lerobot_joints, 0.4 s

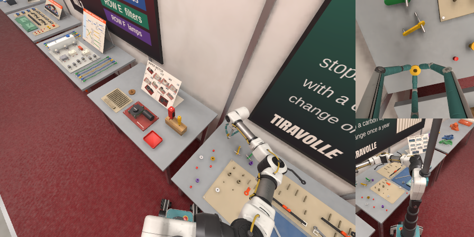R joints 65 36 -76 67 71 -81 -70, 677 -319 64, 0 0 -100, -18 98 0, 26, tips 0 -18 199, 18 10 199, -17 10 199. Torso joints 476. Base. Camera 49 1 1179, 55 8 -83, 13 -99 0
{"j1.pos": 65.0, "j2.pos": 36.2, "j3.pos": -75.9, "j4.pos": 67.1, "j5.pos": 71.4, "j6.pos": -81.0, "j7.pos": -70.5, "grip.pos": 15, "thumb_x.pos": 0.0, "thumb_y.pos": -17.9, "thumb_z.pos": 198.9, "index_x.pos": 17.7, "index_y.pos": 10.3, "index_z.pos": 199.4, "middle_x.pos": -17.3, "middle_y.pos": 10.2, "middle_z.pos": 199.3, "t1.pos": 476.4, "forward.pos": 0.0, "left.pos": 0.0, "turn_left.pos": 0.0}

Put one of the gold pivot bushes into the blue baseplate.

{"j1.pos": 65.3, "j2.pos": 36.4, "j3.pos": -75.7, "j4.pos": 67.5, "j5.pos": 71.7, "j6.pos": -81.7, "j7.pos": -70.4, "grip.pos": 7, "thumb_x.pos": 0.0, "thumb_y.pos": -7.9, "thumb_z.pos": 196.4, "index_x.pos": 3.3, "index_y.pos": 1.4, "index_z.pos": 194.1, "middle_x.pos": -2.9, "middle_y.pos": 1.5, "middle_z.pos": 194.0, "t1.pos": 476.4, "forward.pos": -0.1, "left.pos": 0.2, "turn_left.pos": 0.0}
